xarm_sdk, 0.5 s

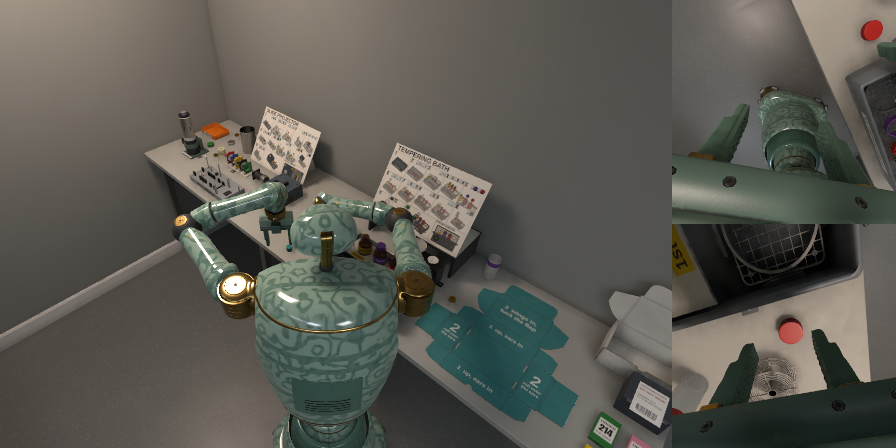R 539 9 894, 0 0 -100, -67 74 0, 55. L 419 169 1028, 1 -1 -100, 5 -100 1, 68. Base. Camera -623 -8 2008, 76 -2 -65, -2 -100 0
right.set_servo_cartesian([538.7, 9.2, 894.3, -180.0, -0.1, -138.1])
right.set_gripper_position(425)
left.set_servo_cartesian([418.6, 168.8, 1028.0, 179.6, -0.4, 2.6])
left.set_gripper_position(525)
base.move(0.0, 0.0, 0.0)

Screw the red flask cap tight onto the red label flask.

right.set_servo_cartesian([550.1, 26.8, 864.3, -180.3, 0.0, -133.1])
left.set_servo_cartesian([418.5, 168.5, 1028.2, 179.6, -0.4, 2.6])
base.move(0.0, 0.1, 0.0)
